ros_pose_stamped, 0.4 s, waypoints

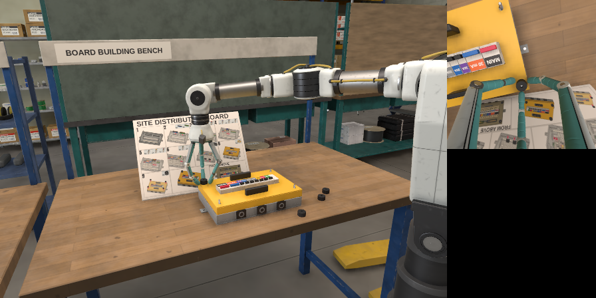R 671 41 75, -1 0 -100, 95 30 0, 32, tips 0 -23 200, 20 11 200, -19 11 200. Base. Camera -21 723 497, 63 -72 -30, -76 -65 -3
pose: {position: {x: 0.6708, y: 0.0415, z: 0.0753}, orientation: {x: -0.591, y: -0.807, z: 0.000, w: 0.003}}
gripper: {position: 0.0319}
thumb: {thumb_x: 0.0000, thumb_y: -0.0226, thumb_z: 0.1999}
index: {index_x: 0.0195, index_y: 0.0109, index_z: 0.1998}
middle: {middle_x: -0.0190, middle_y: 0.0113, middle_z: 0.1995}
base: {forward: 0.0000, left: 0.0000, turn_left: 0.000}

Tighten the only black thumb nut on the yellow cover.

pose: {position: {x: 0.6710, y: 0.0409, z: 0.0761}, orientation: {x: -0.617, y: -0.787, z: 0.000, w: 0.004}}
gripper: {position: 0.0197}
thumb: {thumb_x: 0.0000, thumb_y: -0.0154, thumb_z: 0.1999}
index: {index_x: 0.0145, index_y: 0.0079, index_z: 0.1998}
middle: {middle_x: -0.0150, middle_y: 0.0083, middle_z: 0.1995}
base: {forward: 0.0000, left: -0.0001, turn_left: 0.000}
